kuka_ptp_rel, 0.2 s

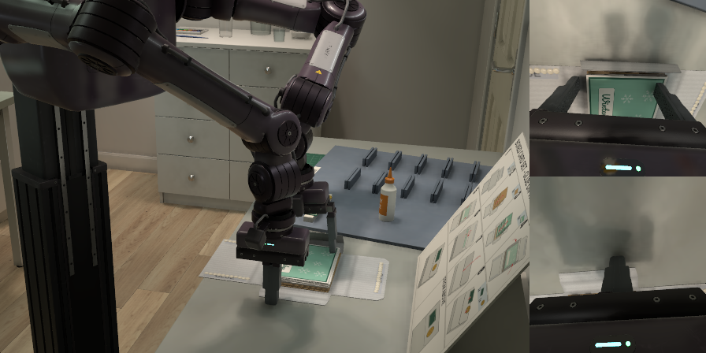R joints 91 -1 -127 77 -54 9 54, 467 17 12, 0 0 -100, -89 -46 0, 0. L joints 75 46 -105 111 -69 -26 90, 398 186 20, 11 6 -99, 88 45 13, 104. Torso joints 782. Base. Camera 1105 -743 600, -61 71 -36, 75 66 2

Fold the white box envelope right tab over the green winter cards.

R: PTP_REL {A1 0.23, A2 2.35, A3 -0.47, A4 0.85, A5 3.58, A6 2.14, A7 -1.01}
L: PTP_REL {A1 -0.02, A2 0.06, A3 -0.01, A4 -0.02, A5 0.07, A6 0.00, A7 -0.09}
L: GRIP(104.2)
